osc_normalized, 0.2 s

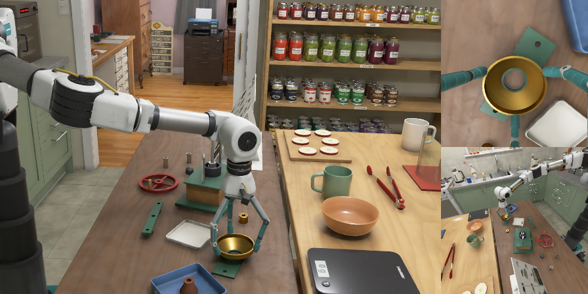R 698 -392 39, 0 0 -100, -92 40 0, 93, tips 0 -53 199, 46 28 200, -45 27 199. Base. Camera 564 -1395 700, 8 93 -37, 100 -8 3

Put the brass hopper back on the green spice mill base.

[0.003, 0.005, 0.226, 0.000, 0.000, 0.000, 0.10, 0.000, 0.000, 0.000, 0.000, 0.000, 0.000, 0.004, -0.007, -0.004, 0.000, 0.000, 0.000]
